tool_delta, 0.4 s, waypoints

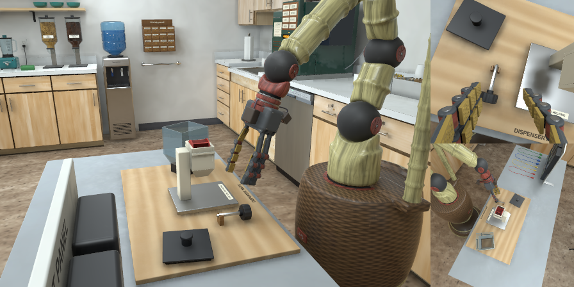R 61 355 866, -35 93 -11, -57 -12 82, 64. Camera 496, 0 31 95, 100 1 0

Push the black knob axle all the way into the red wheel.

R470468536499511538496
